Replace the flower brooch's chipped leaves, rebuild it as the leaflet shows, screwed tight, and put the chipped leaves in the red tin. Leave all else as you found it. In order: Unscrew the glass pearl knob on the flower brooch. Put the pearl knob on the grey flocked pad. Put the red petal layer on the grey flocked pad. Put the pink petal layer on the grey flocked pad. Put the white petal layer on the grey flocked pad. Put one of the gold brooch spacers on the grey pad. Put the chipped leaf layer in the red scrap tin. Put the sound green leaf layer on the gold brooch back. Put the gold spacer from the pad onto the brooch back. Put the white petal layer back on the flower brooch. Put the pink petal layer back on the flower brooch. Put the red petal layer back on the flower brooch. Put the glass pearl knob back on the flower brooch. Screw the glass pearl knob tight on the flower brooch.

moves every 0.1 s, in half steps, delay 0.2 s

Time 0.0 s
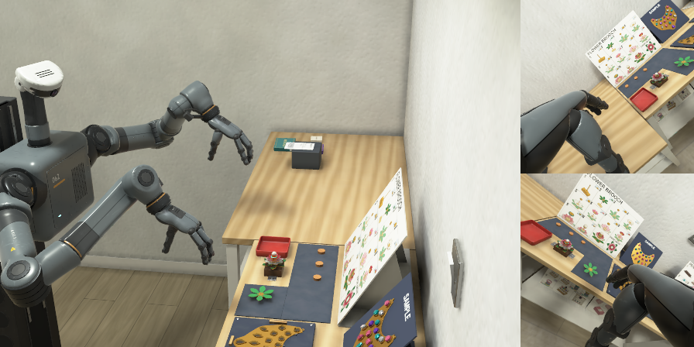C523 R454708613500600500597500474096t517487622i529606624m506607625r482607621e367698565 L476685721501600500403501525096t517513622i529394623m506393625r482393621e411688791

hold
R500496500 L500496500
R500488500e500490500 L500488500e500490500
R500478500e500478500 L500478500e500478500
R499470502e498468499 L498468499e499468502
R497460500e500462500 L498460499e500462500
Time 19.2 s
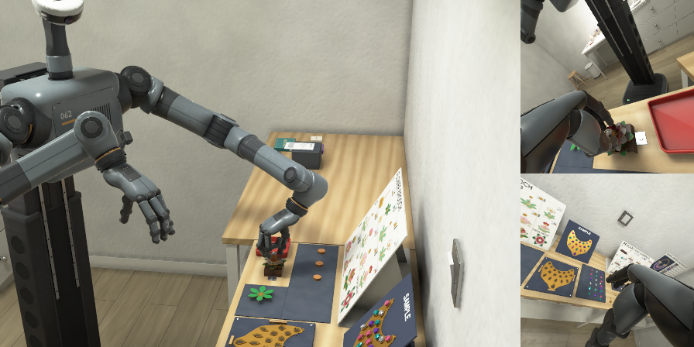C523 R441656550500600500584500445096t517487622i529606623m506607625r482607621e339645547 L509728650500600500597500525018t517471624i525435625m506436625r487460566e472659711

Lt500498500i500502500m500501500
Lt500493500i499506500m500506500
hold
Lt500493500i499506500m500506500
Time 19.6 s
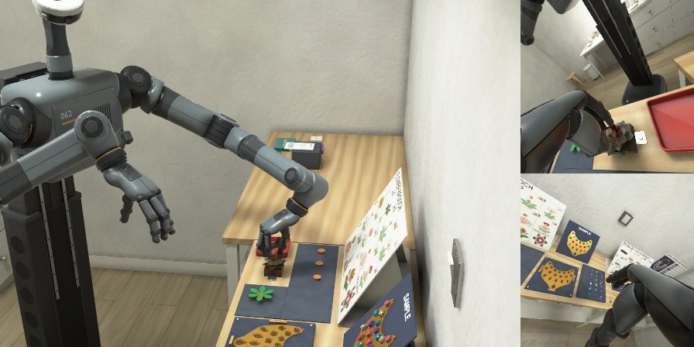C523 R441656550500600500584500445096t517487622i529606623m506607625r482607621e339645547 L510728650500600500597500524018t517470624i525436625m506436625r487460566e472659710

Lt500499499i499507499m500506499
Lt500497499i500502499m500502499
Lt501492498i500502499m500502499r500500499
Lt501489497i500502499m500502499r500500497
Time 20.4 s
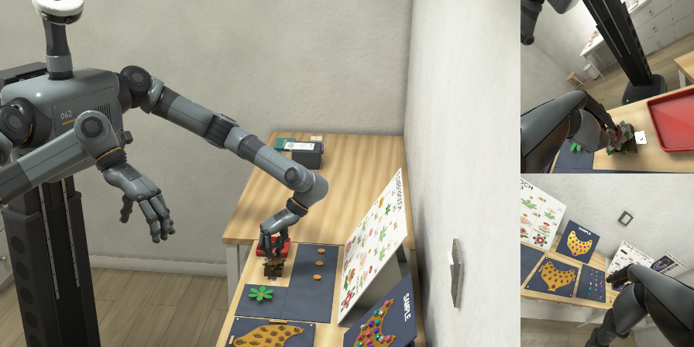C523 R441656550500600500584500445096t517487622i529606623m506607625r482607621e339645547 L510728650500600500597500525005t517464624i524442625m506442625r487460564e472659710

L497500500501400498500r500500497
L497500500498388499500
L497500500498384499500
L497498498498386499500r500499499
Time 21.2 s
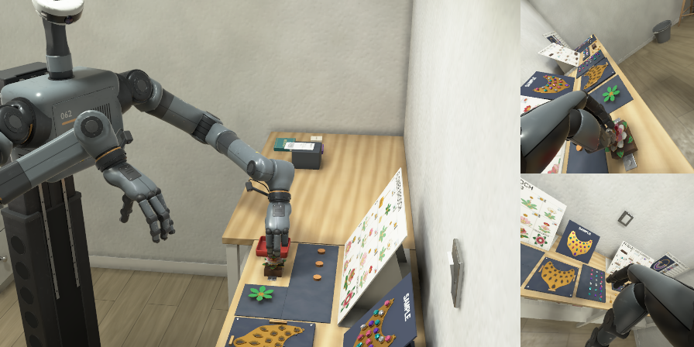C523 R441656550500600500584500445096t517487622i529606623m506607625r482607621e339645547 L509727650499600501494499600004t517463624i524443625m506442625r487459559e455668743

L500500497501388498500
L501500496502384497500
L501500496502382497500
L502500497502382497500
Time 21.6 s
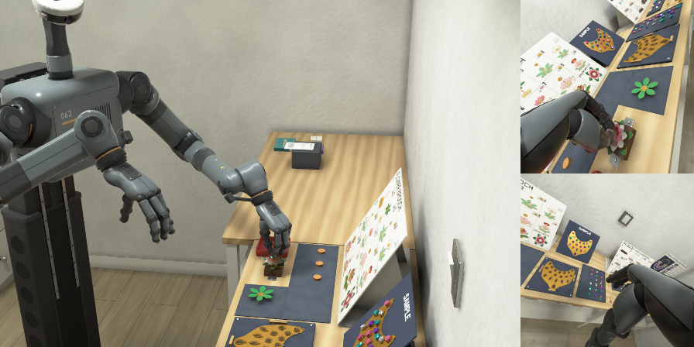C523 R441656550500600500584500445096t517487622i529606623m506607625r482607621e339645547 L509727650498600500423499563003t517463624i524443625m506442625r487458558e440683740

L502502497504384498500
L501502498506384499500e508506383
L503502500506382499500
L503502500504384498500
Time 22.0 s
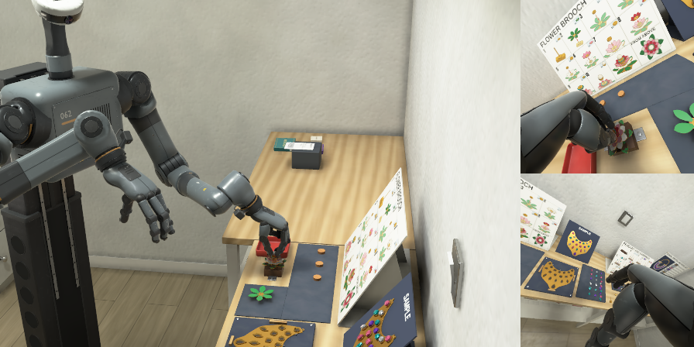C523 R441656550500600500584500445096t517487622i529606623m506607625r482607621e339645547 L510727650499600498402499479003t517463624i524443625m506443624r487458558e431693716

L500502500503398500500e522472395
L502500501503408500500
L503500502503416500500e504458395
L500500503502426501500e493450389
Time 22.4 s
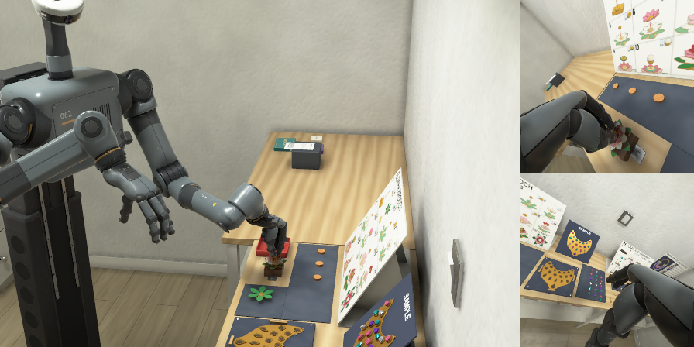C523 R441656550500600500584500445096t517487622i529606623m506607625r482607621e339645547 L510727650500600499451499413003t517463624i524443625m506443624r487458558e435690692

R502500501 L494504498502448501500e497456422
R500500500 L495504496502476501500
hold
hold
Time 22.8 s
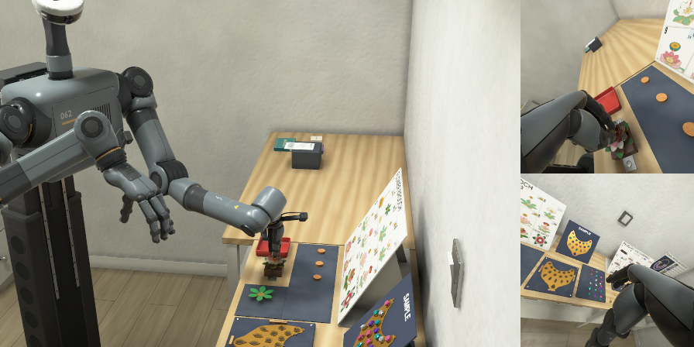C523 R441656550500600500584500445096t517487622i529606623m506607625r482607621e339645547 L511727650500600499504499400003t517463624i524444625m506443624r487458558e435680672

hold
hold
L500500500t500495498m500502499
L500498500500504500500t500498500i500501500m500501500
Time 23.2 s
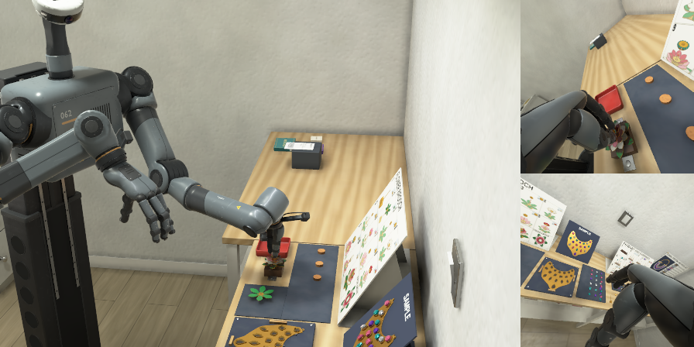C523 R441656550500600500584500445096t517487622i529606623m506607625r482607621e339645547 L510727650500600499507499400003t517463624i524444625m506443624r487458558e436679671

L502498501500518500500t500501500i500499500m500499500
L502496501500536500500t500501500m500499500e492530539
L503496502500568500500t500502500i500498500m500498500e496550588
L500500500500596500500t500503500i500497500m500497500e492556617
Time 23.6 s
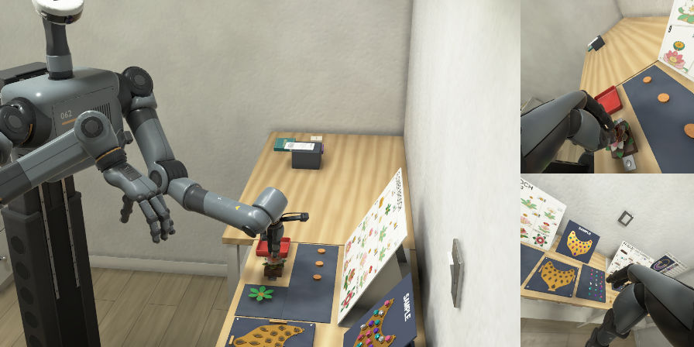C523 R441656550500600500584500445096t517487622i529606623m506607625r482607621e339645547 L511727650500600500501500400004t517464624i524443625m506442625r487458558e435680672

L494502498499610502500t500505500i501494500m500495500r500500501
L494500498499612502500t500507500i501494500m500495500r500501504e482534620
L494498498499612502500t500504500r500501505
L496498499498612503500r500501505e496506623
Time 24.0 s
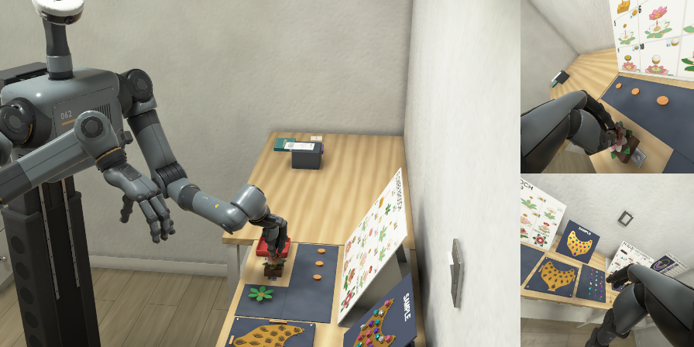C523 R441656550500600500584500445096t517487622i529606623m506607625r482607621e339645547 L511727650500600500440500420011t517467624i525440625m506439625r487458558e432691693

L497498500496612502500r500501505
L497498500497612500500
L499498502497612500500e526464608
L500496503497610500500
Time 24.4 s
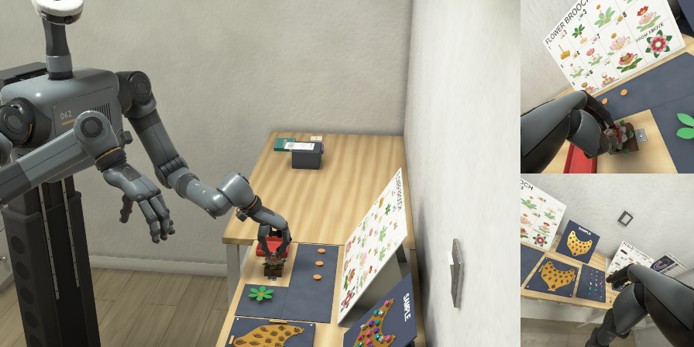C523 R441656550500600500584500445096t517487622i529606623m506607625r482607621e339645547 L509727650499600501400499493019t517471624i525436625m506436625r487460564e431693720

L502496501496612502500
L503498502496610502500
L505496504496608502500
L505496504496606502500
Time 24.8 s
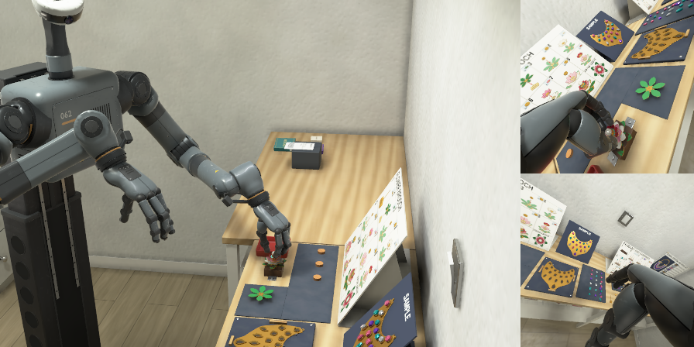C523 R441656550500600500584500445096t517487622i529606623m506607625r482607621e339645547 L508727650500600502429498571019t517471624i525435625m506436625r487460566e440682740

L507494500496604502500e567452472
L507494500496606502500
L504496498496608502500
L505496496499610502500
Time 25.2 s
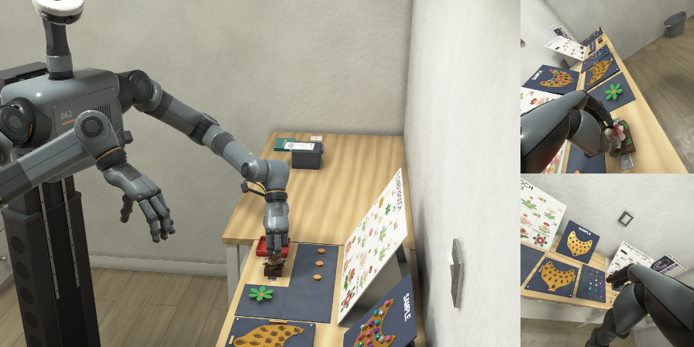C523 R441656550500600500584500445096t517487622i529606623m506607625r482607621e339645547 L509727651500600502503498600019t517471624i525435625m506436625r487460566e456668742

L505494496499612502500
L504494498499610502500e547468391
L504496498500584503500
L504498498502552501500
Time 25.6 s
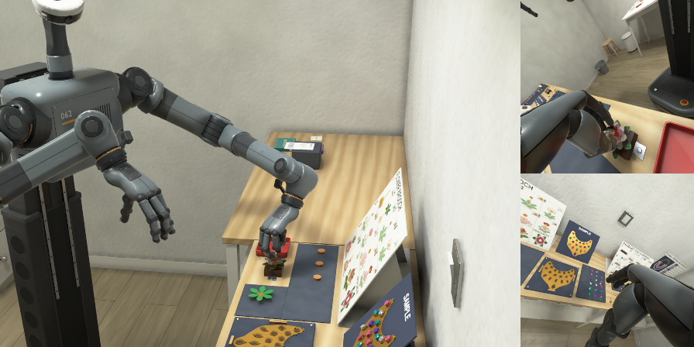C523 R441656550500600500584500445096t517487622i529606623m506607625r482607621e339645547 L509728651501600500576499564019t517471624i525435625m506436625r487460566e468663723

L501500498500526500500
L500500500
L500498503
L500500500
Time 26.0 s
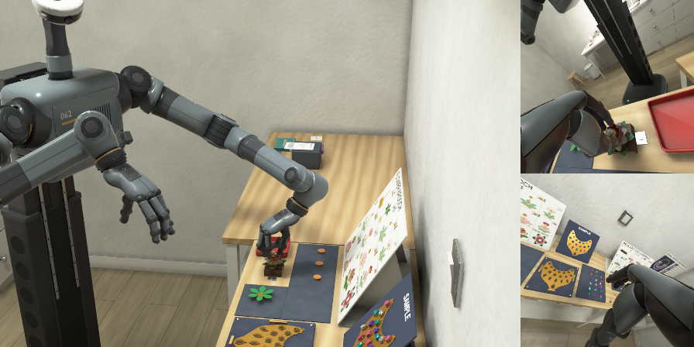C523 R441656550500600500584500445096t517487622i529606623m506607625r482607621e339645547 L510728650500600500597500525019t517471624i525435625m506436625r487460566e472659710

Lt500497500i500502500m500502500
Lt500494500i499505500m500505500
L500498500i499505500m500505500
Lt500494500i499506500m500505500
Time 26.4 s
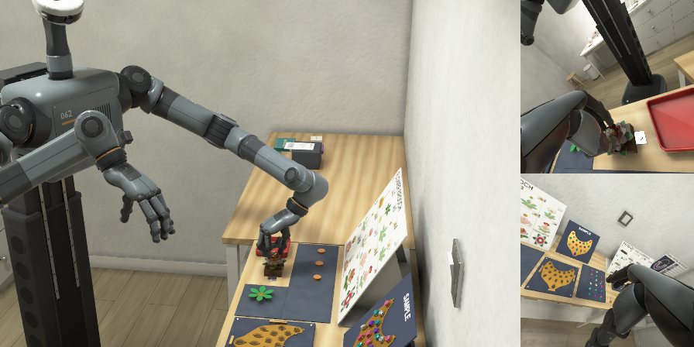C523 R441656550500600500584500445096t517487622i529606623m506607625r482607621e339645547 L510728650500600500597500524018t517470624i525436625m506436625r487460566e472659710

Lt500495500i499506500m500505500
Lt500499500i500504500m500505500
Lt500497499m500501499
Lt501492498i500503499m500501499r500500499
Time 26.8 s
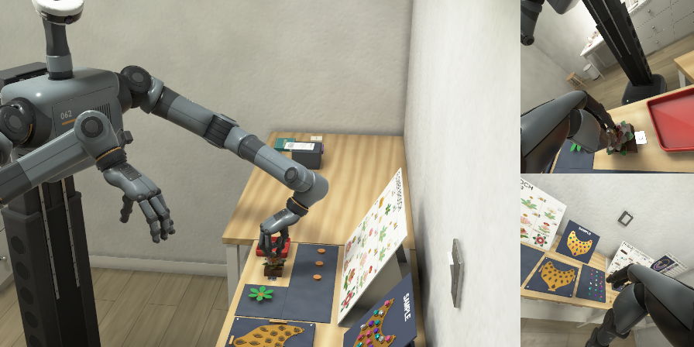C523 R441656550500600500584500445096t517487622i529606623m506607625r482607621e339645547 L510728650500600500597500524007t516465624i525441625m506442625r487460566e472659710

L500502500500498500500t501489497i500504498m500502498r500500497
L500502500500478500500t501491497
L499502502501450498500t501491497i500506498m500503499r500500497
L499502502501420498500r500500497e480516582
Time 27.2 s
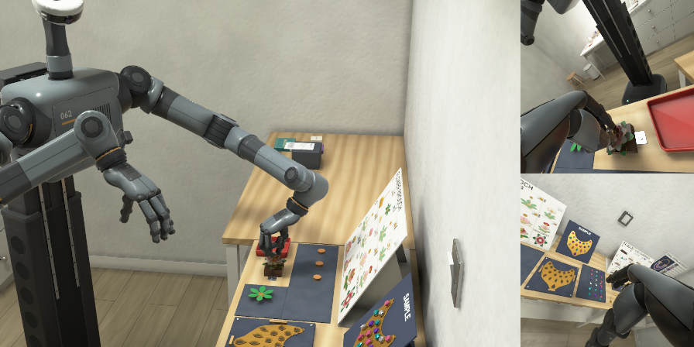C523 R441656550500600500584500445096t517487622i529606623m506607625r482607621e339645547 L510728650500600500597500525005t516464624i524442625m506443625r487460565e472659710

L497502500500396500500r500500497
L497500500500384500500
L497500500498382499500r500499498
L497500498498388499500e437528580
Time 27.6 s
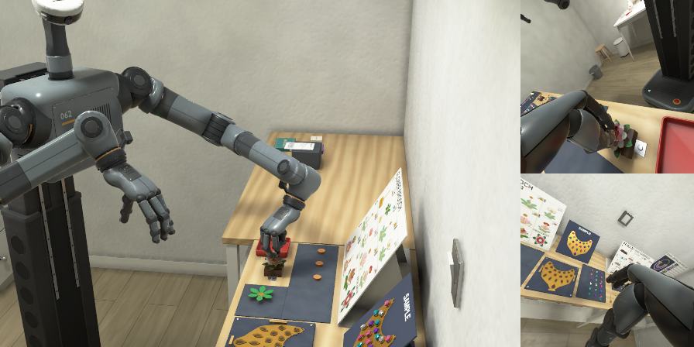C523 R441656550500600500584500445096t517487622i529606623m506607625r482607621e339645547 L509728650501600501568499573004t516464624i524443625m506443624r487460561e468663726

L497500498498394499500e431542554
L498500499498396499500t502492498r500499498
L498500496500396497500e428562505
L498498496500392497500
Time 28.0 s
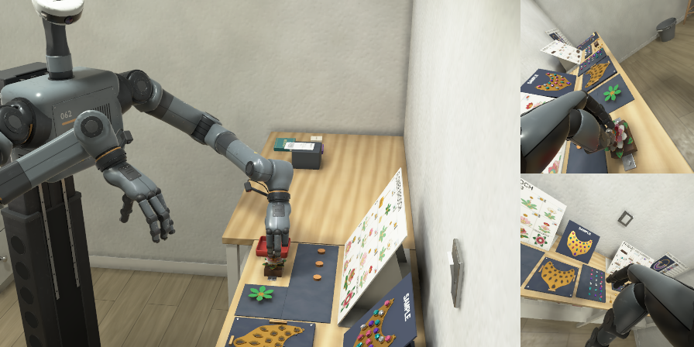C523 R441656550500600500584500445096t517487622i529606623m506607625r482607621e339645547 L509727650499600501490499599004t516464624i524443625m506443625r487459559e455669743

L498498496500386497500
L501500496502384497500
L502500497502382497500
L502500497502382497500
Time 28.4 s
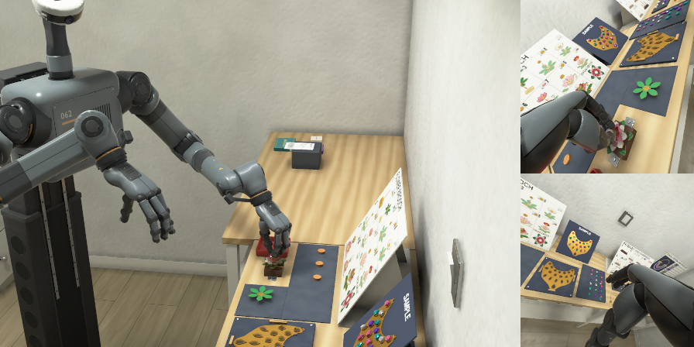C523 R441656550500600500584500445096t517487622i529606623m506607625r482607621e339645547 L509727650499600500420499560004t516464624i524443625m506443625r487458558e439684739

L504500498504382498500e488524380
L504500498503382500500e511504382
L503500500503382500500
L503500500504386498500e521478385
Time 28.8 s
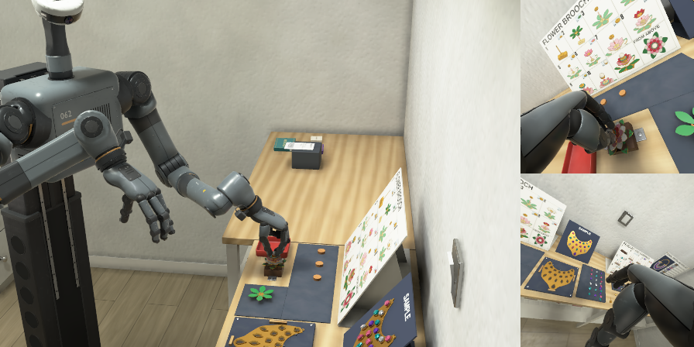C523 R441656550500600500584500445096t517487622i529606623m506607625r482607621e339645547 L510727650499600499403499475004t516463624i524443625m506443625r487458558e432693715

L502500501504398498500
L503498502503408500500e512464398
L503498502503418500500e498456390
L500502500503430500500e495450398
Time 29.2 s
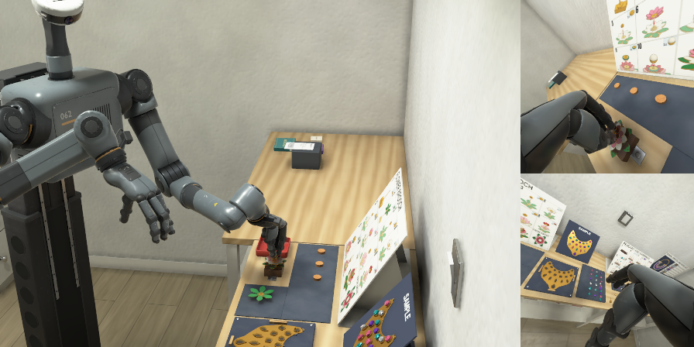C523 R441656550500600500584500445096t517487622i529606623m506607625r482607621e339645547 L511727650500600499454499411004t516464624i524444625m506443625r487458558e436689692

L495502496502452501500e497460432
hold
L500500503501496498500t503492498i500503499m500504498
L500502503
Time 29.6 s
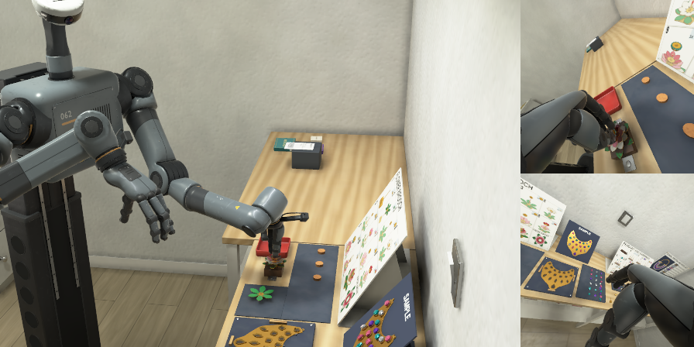C523 R441656550500600500584500445096t517487622i529606623m506607625r482607621e339645547 L511727650500600499505499400003t516463624i524444625m506443625r487458558e436680671

hold
Lm500503499
L500500500t501496499i500502499m500501499
Lt499500500i500501500m500499500
